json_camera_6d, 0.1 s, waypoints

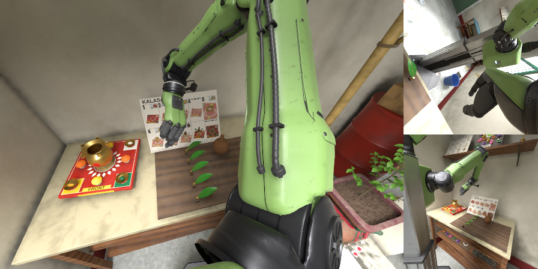R -111 15 487, -49 78 40, 43 61 -66, 14, tips 15 26 125, 15 67 125, 6 44 74, -10 40 66. Base. Head -50 45. Camera 1471, 0 -71 -71
{"arm": {"position": [-0.111, 0.015, 0.487], "rotation": [0.757, 0.151, 0.636, 0.433, 0.614, -0.660], "gripper": 0.014, "thumb": [0.015, 0.026, 0.125], "index": [0.015, 0.067, 0.125], "middle": [0.006, 0.044, 0.074], "ring": [-0.010, 0.040, 0.066]}, "base": [0.000, 0.000, 0.000], "head": [-0.872, 0.784]}

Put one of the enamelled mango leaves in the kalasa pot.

{"arm": {"position": [-0.108, 0.015, 0.487], "rotation": [0.757, 0.153, 0.635, 0.429, 0.617, -0.660], "gripper": 0.014, "thumb": [0.015, 0.026, 0.125], "index": [0.015, 0.068, 0.125], "middle": [0.006, 0.044, 0.075], "ring": [-0.010, 0.040, 0.066]}, "base": [0.000, 0.000, -0.149], "head": [-0.867, 0.785]}
